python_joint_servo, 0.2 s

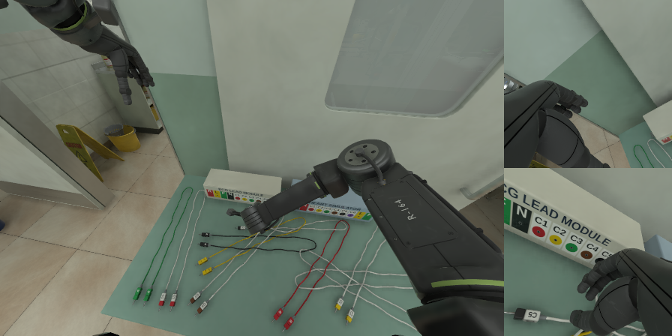R joints 87 9 -129 104 -139 69 -36, 458 -2 86, 0 18 -98, 92 -38 -7, 19, tips 12 24 105, 20 55 105, 6 55 105, -8 34 55, -18 33 49. L joints 153 50 -127 101 104 -72 43, 512 250 552, 0 0 -100, -100 0 0, 81, tips 13 10 103, 18 -89 104, 3 -90 105, -11 -90 102, -24 -88 86. Torso joints 801. Base. Camera 135 2 694, 70 0 -71, 1 -100 0
right.servo_j([1.522, 0.160, -2.252, 1.810, -2.419, 1.211, -0.635])
right.gripper.move(0.019)
right.move_thumb(0.012, 0.024, 0.105)
right.move_index(0.020, 0.055, 0.105)
right.move_middle(0.006, 0.055, 0.105)
right.move_ring(-0.008, 0.034, 0.055)
right.move_little(-0.018, 0.033, 0.049)
left.servo_j([2.672, 0.877, -2.211, 1.763, 1.810, -1.250, 0.755])
left.gripper.move(0.081)
left.move_thumb(0.013, 0.010, 0.103)
left.move_index(0.018, -0.089, 0.104)
left.move_middle(0.003, -0.090, 0.105)
left.move_ring(-0.011, -0.090, 0.102)
left.move_little(-0.024, -0.088, 0.086)
torso.move(0.801)
base.move(0.000, 0.000, 0.000)

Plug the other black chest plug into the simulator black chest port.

right.servo_j([1.490, 0.211, -2.242, 1.844, -2.583, 1.151, -0.789])
right.move_index(0.020, 0.056, 0.105)
right.move_ring(-0.009, 0.034, 0.055)
right.move_little(-0.018, 0.033, 0.050)
left.servo_j([2.671, 0.877, -2.212, 1.764, 1.810, -1.250, 0.755])
